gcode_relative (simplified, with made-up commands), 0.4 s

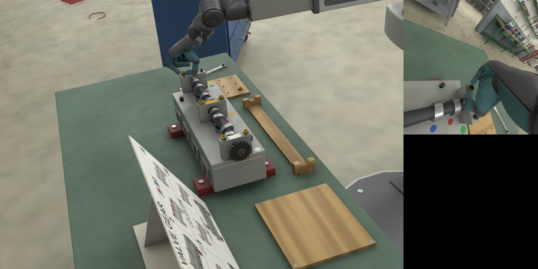R 759 -200 148, -2 0 -100, 77 -63 -1, 3, tips 17 31 104, 18 65 105, 7 35 81, -9 30 75, -18 31 66. Base. Camera 1052 1185 850, -19 -81 -55, -95 30 -12

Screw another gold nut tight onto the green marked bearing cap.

G91 G1 X2.0 Y-0.4 Z-0.1 A0.0 B0.2 C46.0 S3.0
M100 (middle) 0.0 0.5 2.1
M100 (ring) 0.1 1.2 2.4
M100 (little) -0.3 0.5 1.4
